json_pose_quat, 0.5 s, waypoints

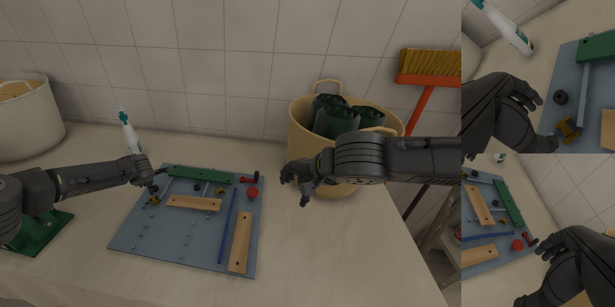R 451 -181 281, 0 0 -100, 96 28 0, 61, tips 13 2 104, 18 76 105, 3 76 106, -11 77 102, -24 78 91. L 656 250 94, 0 0 -100, -87 -49 0, 44, tips 13 -11 104, 18 -68 105, 4 -68 105, -10 -68 103, -23 -69 92. Base. Camera 140 -7 661, 77 -6 -63, -7 -100 0
{"right": {"position": [0.451, -0.181, 0.281], "rotation": [0.001, 0.599, 0.801, 0.001], "gripper": 0.061, "thumb": [0.013, 0.002, 0.104], "index": [0.018, 0.076, 0.105], "middle": [0.003, 0.076, 0.106], "ring": [-0.011, 0.077, 0.102], "little": [-0.024, 0.078, 0.091]}, "left": {"position": [0.656, 0.250, 0.094], "rotation": [0.002, 0.863, -0.505, -0.001], "gripper": 0.044, "thumb": [0.013, -0.011, 0.104], "index": [0.018, -0.068, 0.105], "middle": [0.004, -0.068, 0.105], "ring": [-0.010, -0.068, 0.103], "little": [-0.023, -0.069, 0.092]}, "base": [0.000, 0.000, 0.000]}

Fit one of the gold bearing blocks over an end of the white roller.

{"right": {"middle": [0.003, 0.076, 0.105]}, "left": {"position": [0.660, 0.251, 0.025], "rotation": [-0.002, 0.867, -0.498, -0.002], "little": [-0.023, -0.070, 0.092]}}
